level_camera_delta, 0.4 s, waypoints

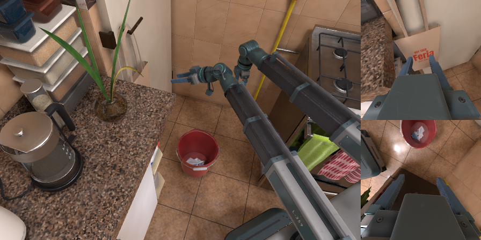R 317 924 884, 3 100 1, -13 0 99, 80. L -2 811 823, -76 52 39, 52 14 84, 40. Camera 1717, 2 81 59, 100 -2 0

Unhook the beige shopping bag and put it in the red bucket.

R500500500 L367403535534479540500
